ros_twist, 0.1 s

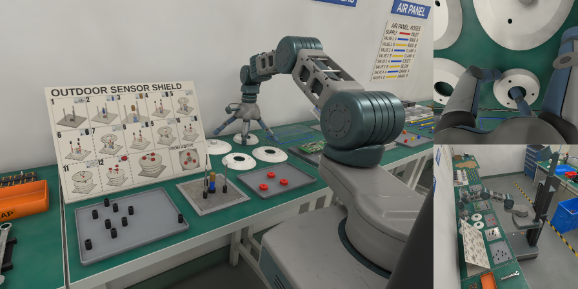R 734 -77 18, -1 0 -100, 84 -54 -1, 33, tips 0 -26 158, 124 0 138, 0 26 157, -124 0 138. Base. Camera -136 396 411, 85 -34 -40, -35 -93 5

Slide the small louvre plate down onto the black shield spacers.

twist: {linear: {x: 0.000, y: 0.000, z: 0.000}, angular: {x: 0.00, y: 0.00, z: 0.00}}
gripper: {position: 0.024}
thumb: {thumb_x: 0.000, thumb_y: 0.016, thumb_z: 0.001}
index: {index_x: 0.000, index_y: 0.000, index_z: 0.000}
middle: {middle_x: 0.000, middle_y: -0.019, middle_z: 0.000}
ring: {ring_x: 0.000, ring_y: 0.000, ring_z: 0.000}
cmd_vel: {linear: {x: 0.000, y: 0.000}, angular: {z: 0.00}}
